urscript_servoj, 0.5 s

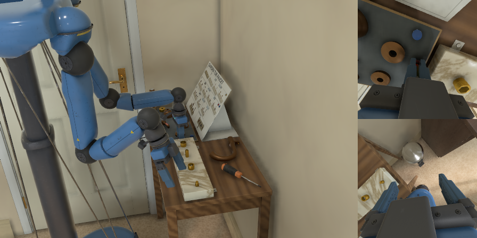R joints 40 -10 140 0 -108 0, 330 -426 219, 29 -24 -93, -64 -77 0, 94. L joints -12 14 80 0 -94 12, 515 123 34, 0 0 -100, 0 -100 0, 9. Torso joints 771. Base. Camera 52 -1477 1009, 24 85 -47, 95 -30 -6
servoj([0.7018, -0.1684, 2.4367, 0.0050, -1.8828, -0.0055]) # right
rq_move(0) # right
servoj([-0.2097, 0.2474, 1.3942, 0.0014, -1.6387, 0.2138]) # left
rq_move(230) # left
set_torso([0.771])
set_base([0.000, 0.000, 0.0000])

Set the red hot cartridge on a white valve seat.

servoj([0.7041, -0.1673, 2.4347, 0.0065, -1.8824, -0.0069]) # right
servoj([-0.2994, 0.2648, 1.5189, -0.0002, -1.7785, 0.4587]) # left
rq_move(255) # left
